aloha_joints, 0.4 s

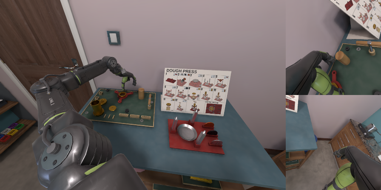R joints 61 69 -34 127 -111 95 -133, 422 -294 252, 0 0 -100, 100 0 0, 96, tips 15 -12 123, 21 106 124, 4 106 125, -13 107 122, -28 104 102. L joints 112 98 -109 84 93 -57 -10, 402 621 153, 0 0 -100, -100 -10 0, 79, tips 15 0 124, 24 -94 125, 6 -94 125, -10 -40 67, -22 -39 60. Torso joints 413. Base. Head 51 38. Camera 75 68 574, 50 61 -62, 77 -63 0
[1.962, 1.718, -1.898, 1.468, 1.615, -0.987, -0.173, 0.82, 0.015, 0.000, 0.124, 0.024, -0.094, 0.125, 0.006, -0.094, 0.125, -0.010, -0.040, 0.067, -0.022, -0.039, 0.060, 1.066, 1.201, -0.602, 2.223, -1.930, 1.654, -2.321, 1.00, 0.015, -0.012, 0.123, 0.021, 0.106, 0.124, 0.004, 0.106, 0.125, -0.013, 0.107, 0.122, -0.028, 0.104, 0.102, 0.413, 0.000, 0.000, 0.000, 0.886, 0.665]

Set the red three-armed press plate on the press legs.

[1.856, 1.572, -2.064, 0.981, 2.145, -0.907, -0.815, 0.82, 0.015, 0.000, 0.124, 0.024, -0.094, 0.125, 0.006, -0.094, 0.125, -0.010, -0.040, 0.066, -0.021, -0.039, 0.059, 1.066, 1.201, -0.602, 2.222, -1.930, 1.655, -2.322, 1.00, 0.015, -0.012, 0.123, 0.021, 0.106, 0.124, 0.004, 0.106, 0.125, -0.013, 0.107, 0.122, -0.028, 0.104, 0.102, 0.413, 0.000, 0.000, 0.000, 0.886, 0.665]
